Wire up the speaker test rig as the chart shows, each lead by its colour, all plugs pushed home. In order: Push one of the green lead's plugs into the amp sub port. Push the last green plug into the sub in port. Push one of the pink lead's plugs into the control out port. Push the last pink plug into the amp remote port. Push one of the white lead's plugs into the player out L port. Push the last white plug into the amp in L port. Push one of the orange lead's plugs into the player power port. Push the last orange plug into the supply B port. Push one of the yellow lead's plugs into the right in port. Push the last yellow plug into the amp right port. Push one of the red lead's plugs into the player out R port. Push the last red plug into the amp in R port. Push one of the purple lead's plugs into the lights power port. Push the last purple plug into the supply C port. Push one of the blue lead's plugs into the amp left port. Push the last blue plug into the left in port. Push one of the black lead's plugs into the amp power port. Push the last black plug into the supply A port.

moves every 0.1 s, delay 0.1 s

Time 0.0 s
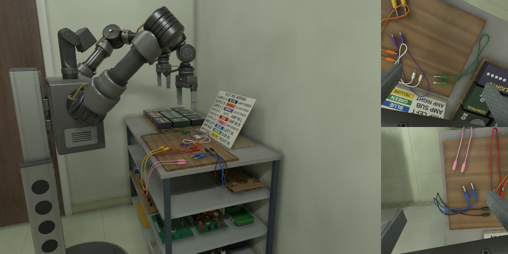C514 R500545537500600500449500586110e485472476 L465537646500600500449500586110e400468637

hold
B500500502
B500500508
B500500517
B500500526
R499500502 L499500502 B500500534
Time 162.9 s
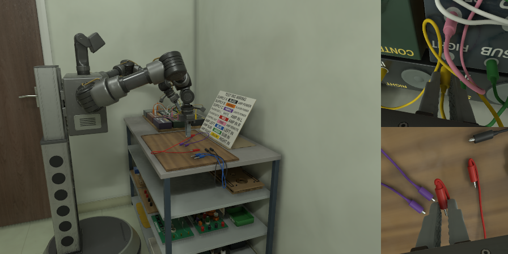C514 R499595603503600506538504408011e486502543 L484592744550586508478503598014e390514745

R474456546510475494500e487474509 L499520499e502516503
R473459547510476494500e489479509 L499520500
R468468549511475493500e490483514 L499520500
R463478551510475491500 L500515500
R458486551510476490500
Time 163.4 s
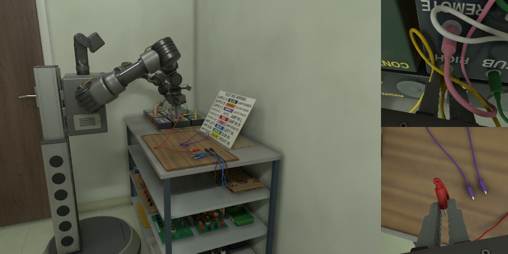C514 R484573627507596526575512435011e479489549 L484597744551585511478500598014e391519745

R459490552510476489500 L500509500
R474486555510476488500 L500504500
R490479554509478488500e489493528 L500498500
R499484535506487492500 L500497500
R500492513503495496500
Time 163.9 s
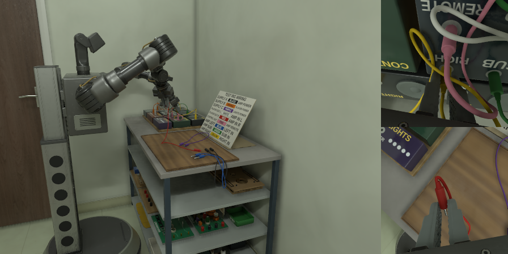C514 R467565653510588546596503474011e474485564 L484597744550586511478500598013e391518745

L500497499
R501499498
hold
hold
hold
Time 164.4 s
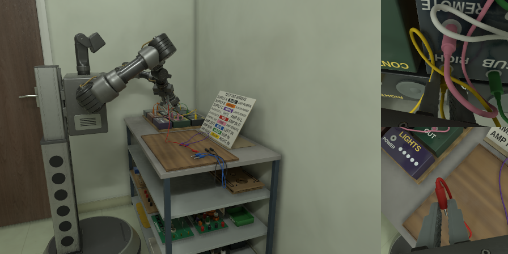C514 R467563657511586549598500478011e473484565 L484597744549586510478501598013e391518745

hold
L499497499501500500510
L499497499501500500509
hold
hold
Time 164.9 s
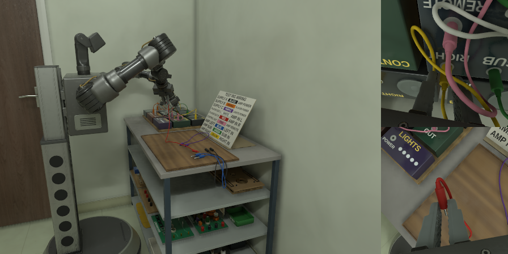C514 R467563657511586549598500478011e473484565 L484596744549586511478500598022e391518745

L494494500
L485480498
L478466496
L474459495
L474453494499500500504e473475504
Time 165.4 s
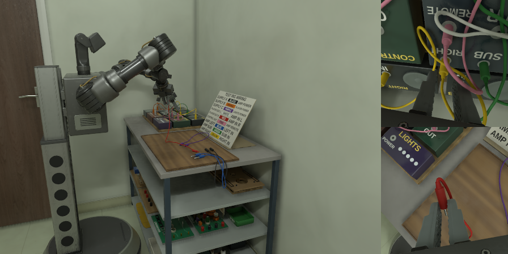C514 R467563657511586549598500478011e473484565 L477587743550586511478500598022e385514746

L475446494e473471501
L476443485495502501506e474473499
L478450470487505501500e476482500
L482463452478509501500e481494503
L487479438470512502500e490507506
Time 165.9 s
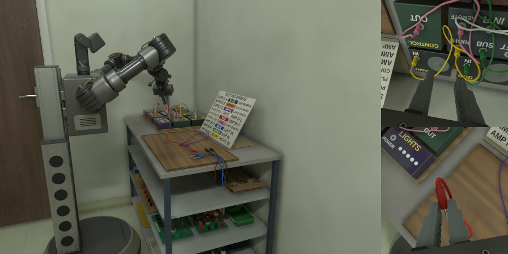C514 R467563657511586549598500478011e473484565 L465561733550586498483512598028e371502747

L490489430466513503500e495518509
L491492426464514502500e498526510
L491492426464514502500e501532510
L490490427463514502500e505536509
L493493431467512501500e510536506
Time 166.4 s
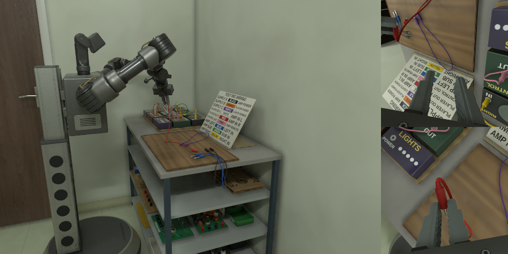C514 R467563657511586549598500478011e473484565 L461555696542568439503566575028e368511751

L498499437474510501500e518533502
L504508442482507501500e525528498
L510515449e530519493
L509515463496501500500e525510491
L505508482e512505496
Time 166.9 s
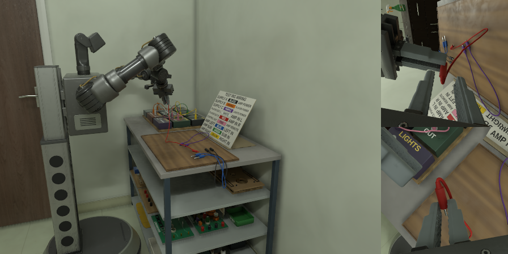C514 R467563657511586549598500478011e473484565 L464557667532544416511586550028e379525751

hold
hold
L500500500
hold
L504502495
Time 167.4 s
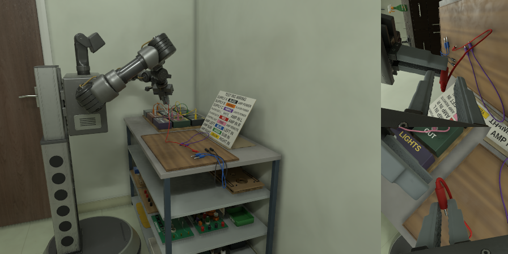C514 R467563657511586549598500478011e473484565 L464559664533543416511587548028e382526750

R501500500502500500500 L508505490
L510506489501501500500
R501500500502500500500 L509504491
L505502495
L501501498
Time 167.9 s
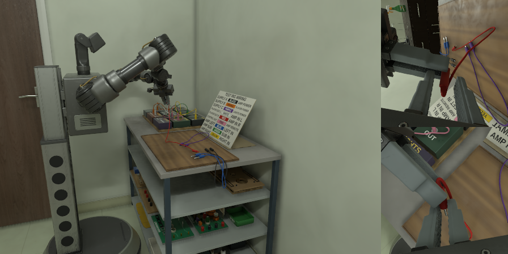C514 R467563657511585551598501478011e474485564 L469561660532544416511586549028e387526748

hold
R499500500
L500500500500500500491
hold
hold
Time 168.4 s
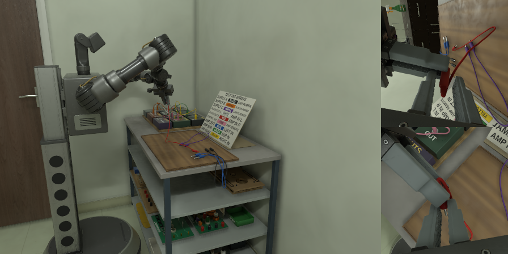C514 R467563657511585551598500478011e474485564 L469561660532544416511586549019e388527748

hold
L500500500500500500481
hold
hold
hold
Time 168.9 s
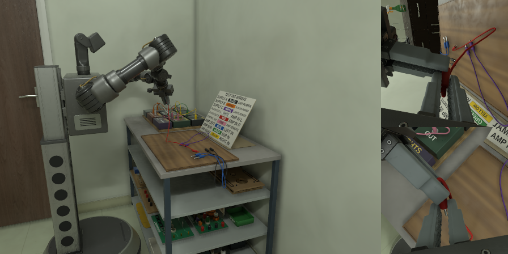C514 R467563657511585551598501478011e474485564 L469561660532544416511586549011e388527748

hold
hold
R500499499500500500517
hold
hold
R500500500
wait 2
R499493494500501500500 L501495506
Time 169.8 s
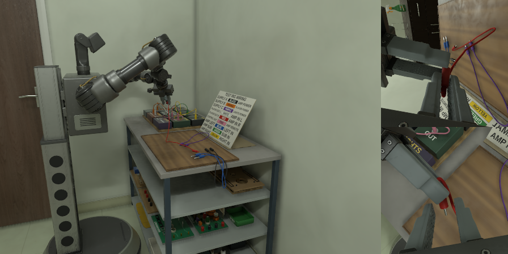C514 R467563657511585551598501478028e474485564 L469561660532544416511586549011e388527748

R498481485499502501500 L505488518
R505485471498510505497 L505487520
R517508458495524512500 L502492511
R528529450494535517500
R533537447493539520500e514518475
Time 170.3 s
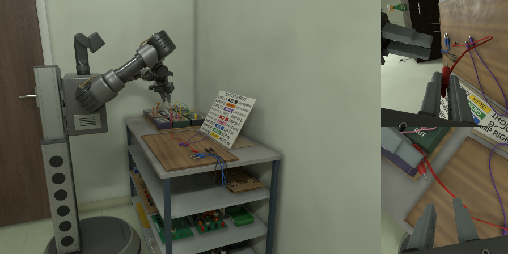C514 R470560646513588546592507462025e475483555 L469557666532544416511586549011e386525749

R532537448493539519496
R530535448492539518500
R529534448492539515500
R531535447492541513500
R531535448491541511500e508519484
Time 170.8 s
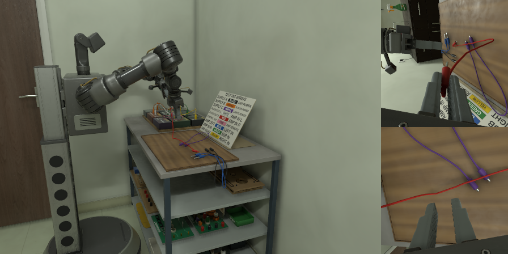C514 R487579619508596526539521410021e482494542 L470557666532544416511586549011e386525749

R531535448490541509500e507518488
R530534449490541508500e507520490
R529533449490541508500
R523526459492533506500
R511513480496516503500
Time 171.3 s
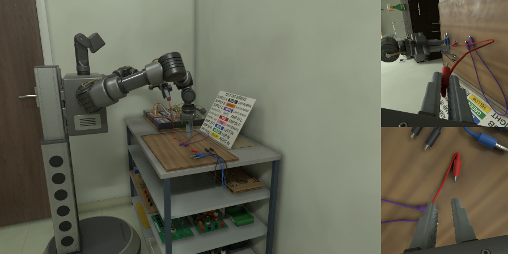C514 R504597593502600504464504407021e487505535 L470557667532544416511586549011e385525749

hold
hold
hold
hold
R499513502499504499500
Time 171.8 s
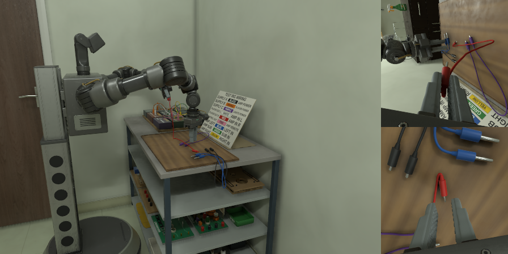C514 R507600588500600500451500413021e488508534 L470557667532544416511586549011e386525749

R497525504499508499500
R496527503500507500500
R498521502
R499516500500501500500
R499513500
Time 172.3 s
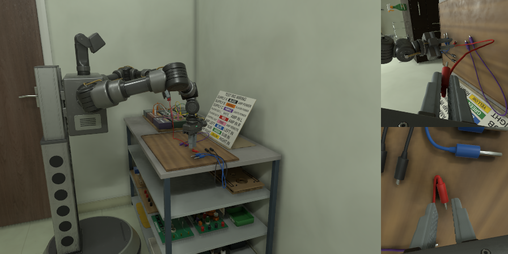C514 R506610589500600500444500417021e490514536 L470557667532544416511586549011e386525749

R500507500
hold
R500500500
R500500500500500500497
hold
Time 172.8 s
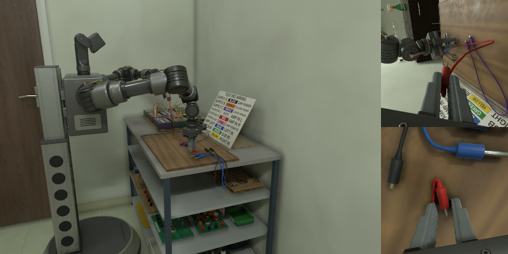C514 R506614589500600499444500417021e490517537 L470557666532544416511586549011e386525749

hold
R499500500500500500482
hold
R500500500
hold
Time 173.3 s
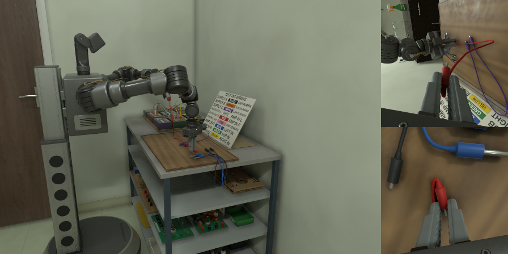C514 R506614589500600499444500417011e490517537 L470557666532544416511586549011e386525749

hold
hold
R499480501500499499500e496484498 L491504526514502494500
R498460505501496499500e492470497 L482508552528504489500
R490450517503486497500 L476507565535505487500
R482453531505475495500 L475508567537506488500e469461501
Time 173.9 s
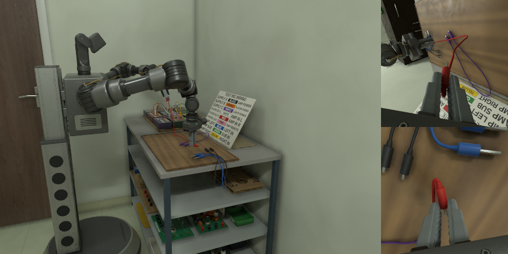C514 R506604590501600501447501415011e489511536 L465559680534560428521570568011e380519750

R479458541506467494500 L477509568538506488500e469467500
R478461545507464494500 L479508568536505489500e469476501
R476462546508463493500 L479506568532501491500e467487503
R475461547508462493500 L478505568527496493500e465497506
R472464548508461492500 L477505567519488496500e465505507
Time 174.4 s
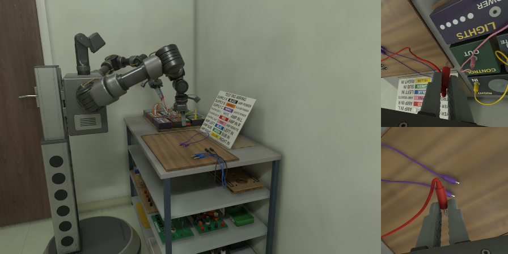C514 R493582612508598516507516401011e483496541 L452563714544585471534514593011e363505750

R470469549508461491500 L478506565511480498500e466509507
R466480549507463488500 L481517556505475499500
R462488550507464486500 L485530545502473500500
R459493551507464485500 L491542528501476500500
R462493551506464485500e490493536 L496547513500480500500
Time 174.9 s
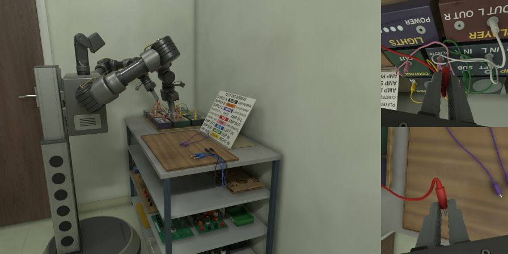C514 R475570637510593535571518432011e478488552 L442572742550587501497500600011e348512754

R477486552506464483500e488491533 L499548504500486500500
R493478552506466482500 L499545501500492500500
R500484533504479488500 L500528500500496500500
R501493513502492495500 L500511499
hold
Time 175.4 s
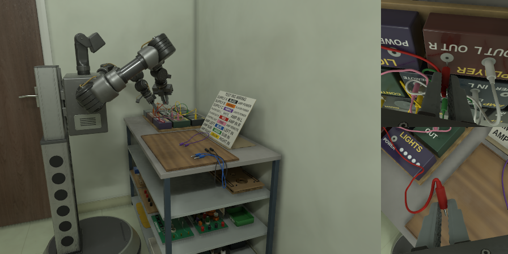C514 R466563660511587548598500478011e472484568 L441593744549587510478501598011e350520755

hold
hold
hold
L500500501
L500500501
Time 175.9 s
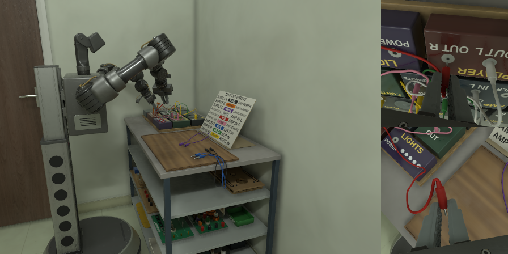C514 R466563659511587549598500478011e472484568 L441593744549587510478500598011e350520755

hold
hold
hold
L500502500
L500504499
L500506499501501500500
